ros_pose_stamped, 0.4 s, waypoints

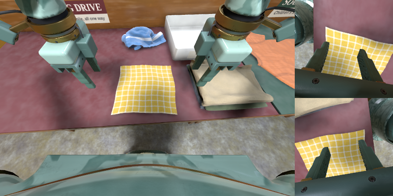R 400 -154 179, 1 -1 -100, -100 -1 -1, 55. L 396 162 175, -1 1 -100, 100 0 -1, 55. Base. Head 0 62. Camera 199 0 405, 47 0 -88, 0 -100 0
right_pose: {position: {x: 0.4004, y: -0.1539, z: 0.1786}, orientation: {x: -0.712, y: 0.702, z: -0.007, w: 0.002}}
right_gripper: {position: 0.0545}
left_pose: {position: {x: 0.3955, y: 0.1625, z: 0.1753}, orientation: {x: -0.706, y: -0.709, z: 0.000, w: 0.005}}
left_gripper: {position: 0.0549}
base: {forward: 0.0000, left: 0.0000, turn_left: 0.000}
head: {pan: 0.001, tilt: 1.083}

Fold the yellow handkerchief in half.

right_pose: {position: {x: 0.3518, y: -0.1029, z: 0.0450}, orientation: {x: -0.705, y: 0.709, z: -0.008, w: 0.007}}
right_gripper: {position: 0.0405}
left_pose: {position: {x: 0.3505, y: 0.1288, z: 0.0423}, orientation: {x: -0.711, y: -0.703, z: -0.004, w: -0.003}}
left_gripper: {position: 0.0399}
